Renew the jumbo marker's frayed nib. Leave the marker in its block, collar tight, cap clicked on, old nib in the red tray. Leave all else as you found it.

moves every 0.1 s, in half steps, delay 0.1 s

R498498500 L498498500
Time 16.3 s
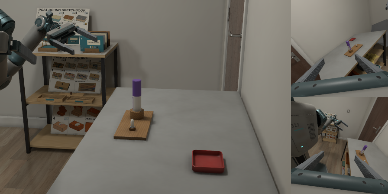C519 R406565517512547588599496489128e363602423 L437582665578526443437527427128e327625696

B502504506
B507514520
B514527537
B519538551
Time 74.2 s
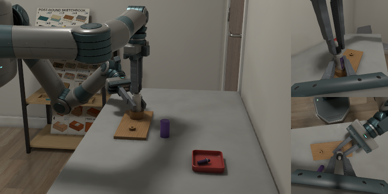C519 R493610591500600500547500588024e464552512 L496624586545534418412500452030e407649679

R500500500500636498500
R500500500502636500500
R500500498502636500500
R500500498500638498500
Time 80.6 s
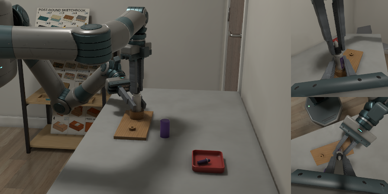C519 R493611591500600500565500576024e464553512 L496624586545534418412500452030e407649679

R498500500500636500500
R498500500502636500500
R498500500502636498500
R498498500502636498500e500496500
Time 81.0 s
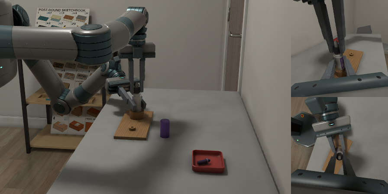C519 R493611591500600500600500503024e464553512 L496624586545534418412500452030e407649679

R500498500500638500500
R500498500502638500500
R500498500502636500500
R498498500500636498500
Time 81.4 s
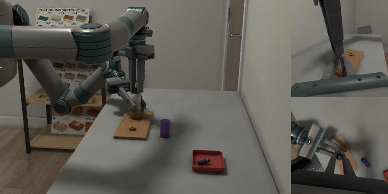C519 R493611591500600500570500428024e464552512 L496624586545534418412500452030e407649679

R500498500500636498500
R500498500500636498500
R500498500500636498500
R500498500500636498500
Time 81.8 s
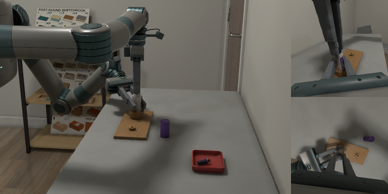C519 R493611591500600500495500400024e464552512 L496624586545534418412500452030e407649679

R500498500500636498500
R500498500500636498500
R500498498500636498500
R500498498500636498500
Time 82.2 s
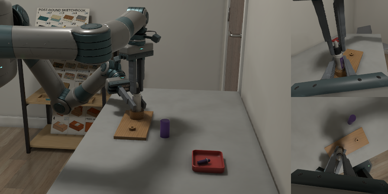C519 R493611591500600500423500436024e464552512 L496624586545534418412500452030e407649679

R500498498500630498500
R498498498500592500500
hold
hold
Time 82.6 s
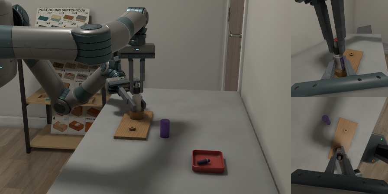C519 R493611591500600500400500499024e464553512 L496624586545534418412500452030e407649679

hold
hold
R498498500500454500511
R498498500500408500500
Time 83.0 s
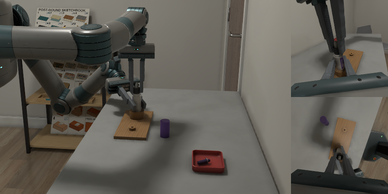C519 R493611591500600500400500501024e464553512 L496624586545534418412500452030e407649679

R498498500500374500500
R498500498500366500500
R498500498500364498500
R500498498500364498500
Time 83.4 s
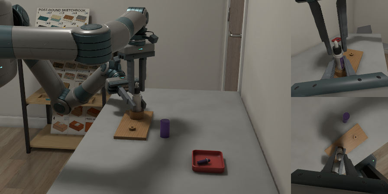C519 R493611591500600500425500434035e464553512 L496624586545534418412500452030e407649679

R500498500500364500500
R500498500500364500500
R498498500500362500500
R498498498500362500500
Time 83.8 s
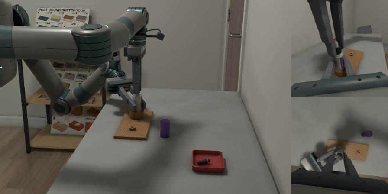C519 R494611591500600500497500400035e464553512 L496624586545534418412500452030e407649679

R498498498500364500500
R498498500500364500500
R498498500500364500500
R498498500500362500500
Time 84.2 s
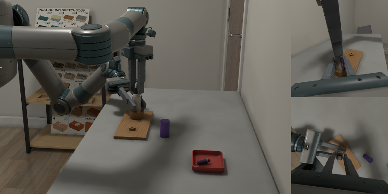C519 R494611591500600500572500431035e464553512 L496624586545534418412500452030e407649679

R498498498500364500500
R498498498500364500500
R498500498500364500500
R498500500500362500500
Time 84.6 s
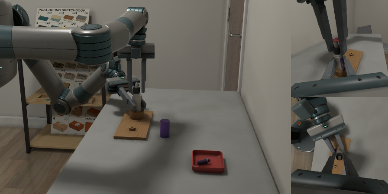C519 R493611591500600500600500507035e464553512 L496624586545534418412500452030e407649679

R498500500500362500500
R498498500500364500500
R498498500500364500500
R498498498500364500500
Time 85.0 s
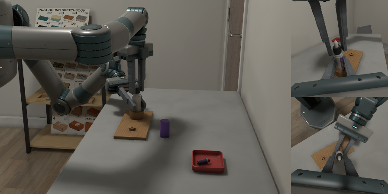C519 R493611591500600500562500578035e464553512 L496624586545534418412500452030e407649679

R500498498500364500500
R500498498498364500500
R498498500498362500500
R498498500500362500500
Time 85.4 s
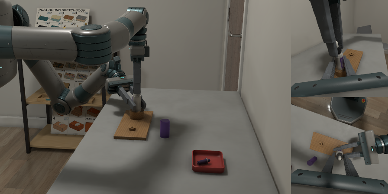C519 R494611591500600500484500599035e464553512 L496624586545534418412500452030e407649679

R498498500500362500500
R498498498500372500465
R498498498500412500500
R498498498500466500500
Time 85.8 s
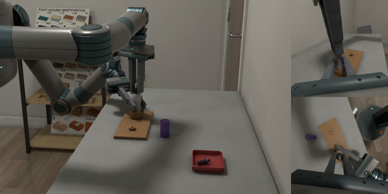C519 R493611591500600500418500557024e464553512 L496624586545534418412500452030e407649679

R498498498500536500500
R498498498500590500500
R498500500500622500500
R498500500500632500500
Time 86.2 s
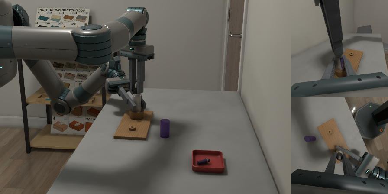C519 R493611591500600500434500575024e464553512 L496624586545534418412500452030e407649679

R498500500500636500500
R498500500500636500500
R498498500500636500500
R498498500500636500500e500498502
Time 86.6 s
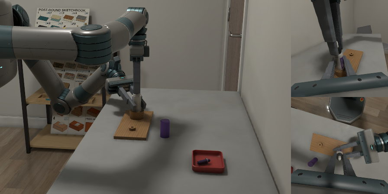C519 R494611591500600500509500600024e464553512 L496624586545534418412500452030e407649679

R498498500500636500500
R498498500502636498500
R498500500502636498500
R498500500502636500500
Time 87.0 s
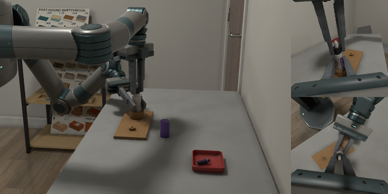C519 R493611591500600500580500561024e464553512 L496624586545534417412500452030e406649679

R498500500500636500500
R498500500500636500500
R498498500500636498500
R498498500502636498500
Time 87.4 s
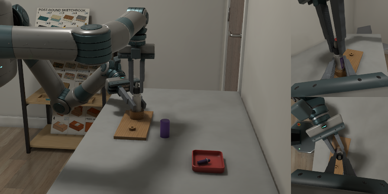C519 R493611591500600499598500483024e464553512 L496624586545534418412500452030e406649679

R500498500502636500500
R500498500502636500500
R500498500500638500500e500494504
R500500500500638498500
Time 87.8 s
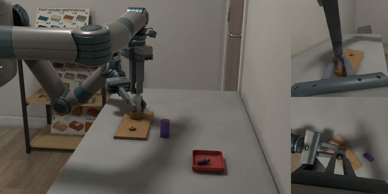C519 R493611591500600500554500416024e464553512 L497624586545534418412500452030e407649679

R500500500500636498500
R500500500500636498500
R500498500500636500500
R500498500500636500500
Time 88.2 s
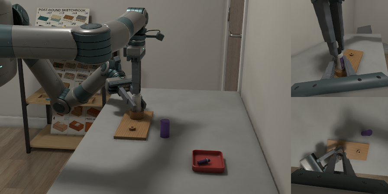C519 R493611591500600500474500403024e464552512 L497624586545534418412500452030e406649679

R500498500500636498500
R500498498500636498500
R500498498500636498500
R500498498500630500500
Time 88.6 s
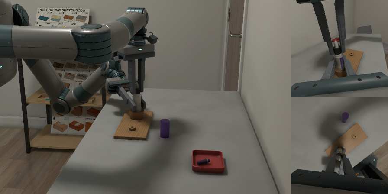C519 R493611591500600500411500454024e464552512 L496624586545534418412500452030e406649679

R500498498500592500500
hold
hold
hold
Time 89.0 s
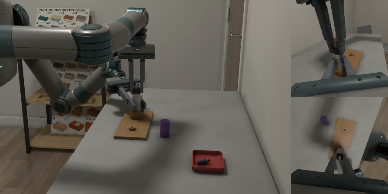C519 R493611591500600500400500502024e464553512 L497624586545534418412500452030e407649679

hold
R498498498500454498511
R498498498500408498500
R498498498500374500500
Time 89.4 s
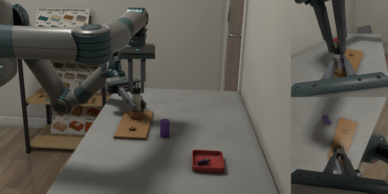C519 R493611591500600500401500488035e464553512 L496624586545534418412500452030e407649679

R498498500500366500500
R498500500500364500500
R498500500500364500500
R498500500500362500500
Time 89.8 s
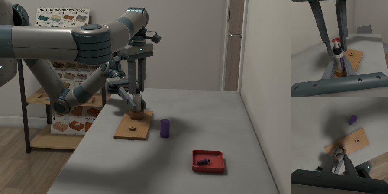C519 R493611591500600500440500420035e464553512 L496624586545534418412500452030e406649679

R500498500500362500500
R498498500500362500500
R498498498500364500500
R498498498500364500500
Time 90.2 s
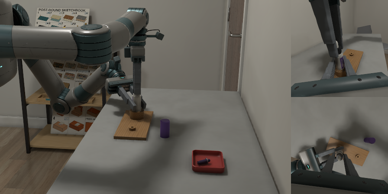C519 R494612591500600500519500402035e464553512 L496624586545534418412500452030e406649679

R498498498500364500500
R498498500500364500500
R498498500500362500500
R498498500500362500500
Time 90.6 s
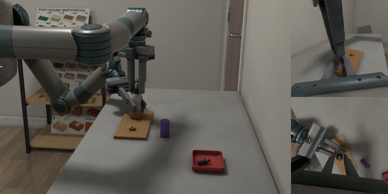C519 R493612591500600500585500447035e464553512 L496624586545534418412500452030e406649679

R498498498500372500465
R498498498500412500500
R500498498500466500500
R500498500500532500500
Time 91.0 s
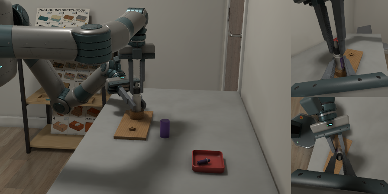C519 R493612591500600500599500512024e464553512 L496624586545534418412500452030e406649679

R500498500500584500500
R498498500500616500500
R498498498500626498500
R498498498500628498500
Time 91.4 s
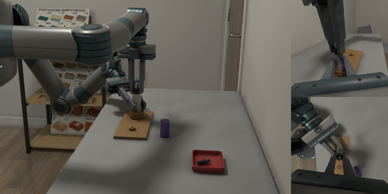C519 R493612591500600500593500464024e464553513 L497624586545534418412500452030e407649679

R498498498502628498500
R500498500502630500500
R500498500500630500500
R500498500500628500500
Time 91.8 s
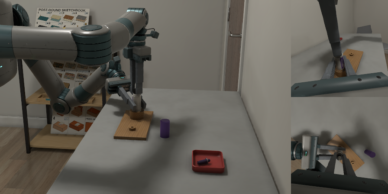C519 R493612591500600500541500409024e464553512 L496624586545534418412500452030e406649679

R498498500500628498500
R498498500500628498500e500496498
R498498500500628498500
R498498500500630500500
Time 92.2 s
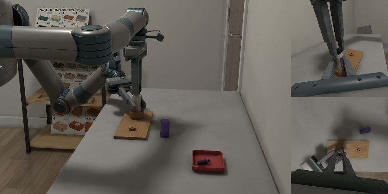C519 R493612591500600500465500406024e464553512 L496624586545534418412500452030e406649679

R498498500500630500500
R498498500500630500500
R498498500500624500500
R500500500500590500500
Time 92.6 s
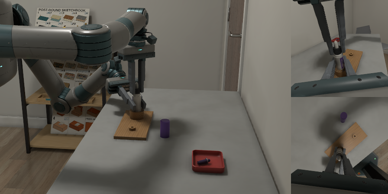C519 R493612591500600500410500457024e464553512 L496624586544534417412500453030e407648679

hold
hold
L500502500500496500500
hold
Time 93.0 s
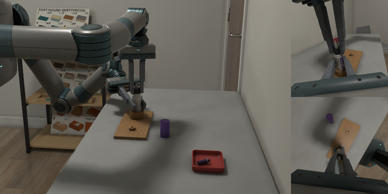C519 R493612591500600500401499483023e464553512 L496624586544534417412500453030e407648679

hold
R498500500502504498515
hold
hold
hold
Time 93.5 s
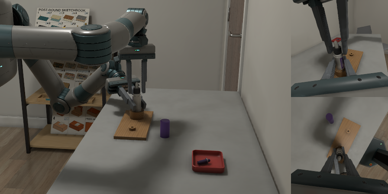C519 R493612591500600500401500485038e464553512 L497624586545534418412500452030e406649679

R500494500
R500478498
R500456498 L498502498
R498436498
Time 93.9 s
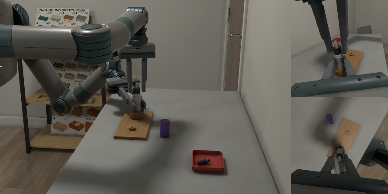C519 R494610591500600500401500485038e464552512 L497624586545534418412500452030e406649679

R498428498498496500503
R506438485492482499500e497448506
R518458468486464498504e494436505
R536482442477438493500e494448497
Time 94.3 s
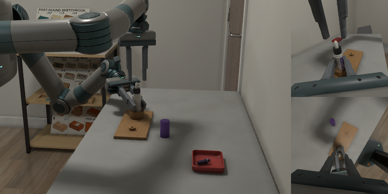C519 R494599590501600498402500479046e464545513 L497624586546534418412500452030e406649679

R550502424470416487504e492466483
R558520413467402480500
R564528410469398473505
R568534412474396469500
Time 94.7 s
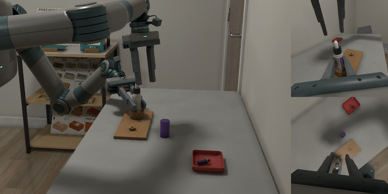C519 R503600577514598484424501435055e462538510 L497624586545534418412500452030e406649679

R569540416478394464505
R567548420484394462500
R562554426490396461500
R552558440496410464500e435556373
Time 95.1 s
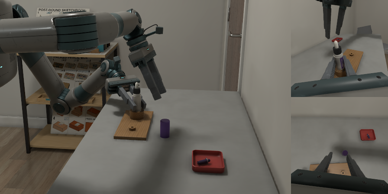C519 R516608562543590491479500402059e457541493 L497624586545534418412500452030e406649679

R541558455499430472500
R523552473502456482500
R511544489501480492503
R502526498
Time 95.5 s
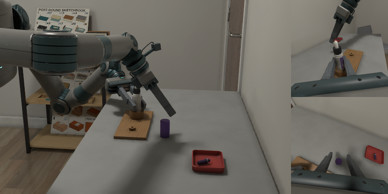C519 R522618555556582510518500402059e447550474 L497624586546534418413500452030e406649679

hold
hold
hold
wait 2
R498520502
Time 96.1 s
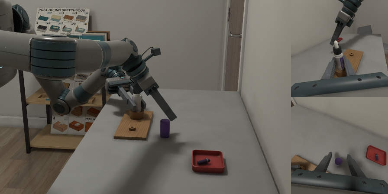C519 R523620555557582511519500402062e446553473 L496624586546534418413500452030e406649679

R498542502502498500500
R498558500
R498558500e500534502
R498552500e503526506
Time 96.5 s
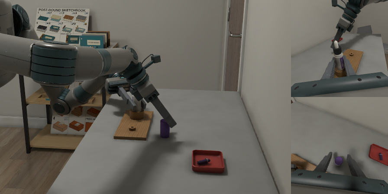C519 R523627555557582512520500402062e446557473 L496624586546534418413500452030e406649679

R496546502
R498530500
R498516500500500500460
R498504500500500500460
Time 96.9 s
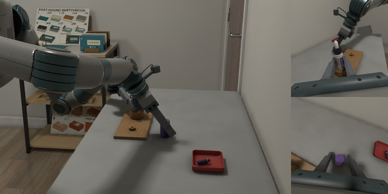C519 R522635555557582512520500402060e446561473 L496624586546534418413500452030e407649679

R498498500500500500460
R498498500500500500490
R500494500500500500490
R500482500500500500490
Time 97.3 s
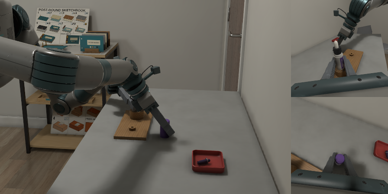C519 R522635555556582512520501402031e446562473 L496624586546534418413500452030e407649679

R496466502
R486440518500496498500
R474418537500492500500
R460402559498488500500e514442519 Le500498498
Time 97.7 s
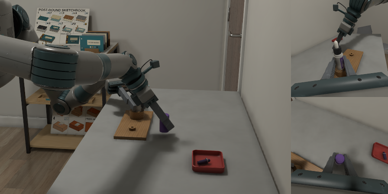C519 R521629556557581513521501402031e446559473 L496624586546534418413500452030e407649679

R450398576498484500500e519436528
R443398587500480500500e520434534
R440400593500478500500
R436404596500478502500
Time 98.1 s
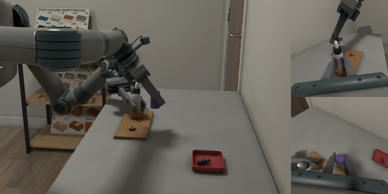C519 R513611570556581518531500405031e448549477 L496624586546534418412500452030e406649679

R435410598500476502500
R436424596500478500500
R440442589500478500500e520456552
R455474566500484500500e517476540
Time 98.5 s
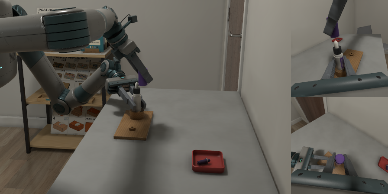C519 R502596586552581525543500410031e452539485 L496624586546534418412500452030e407650679

R472502539500490500500
R488516517
hold
hold
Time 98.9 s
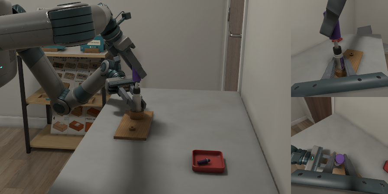C519 R498596593551582528548500412031e455536490 L496624586545534418412500452030e406649678

R498498500
hold
R498500500
R498514498
R498530498
R498546498
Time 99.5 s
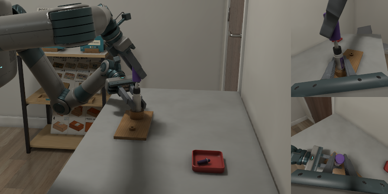C519 R498597593551581528548500412031e455537491 L496624586546534418412500452030e406649679

R498552500
R496550500
R496542500
R498532500
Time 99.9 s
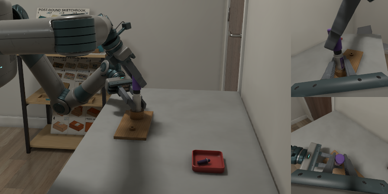C519 R498606593551582528548500412031e456543491 L496624586546534418412500452030e406649679

R498526500e502516502
R498522500e502512502
R498518500
R498518498
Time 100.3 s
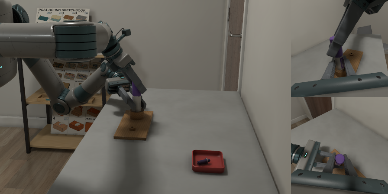C519 R498610593551581528548500412031e456546491 L496624586545534418412500452030e406649679

hold
R498510500
R498502500
R498496500
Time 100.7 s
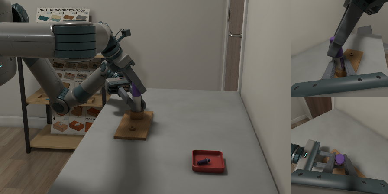C519 R498610593551581528548500412031e456547491 L496624586546534418413500452030e406649679

R498490500
hold
hold
hold
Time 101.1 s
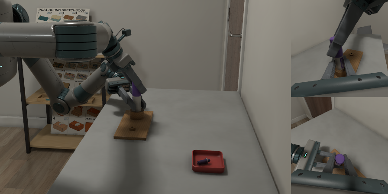C519 R498610593551582528548500412031e456546491 L497624586546534418412500452030e406649679

R498494500 L498502500
R498498500500500500539 L498502500502500500540
hold
hold
hold
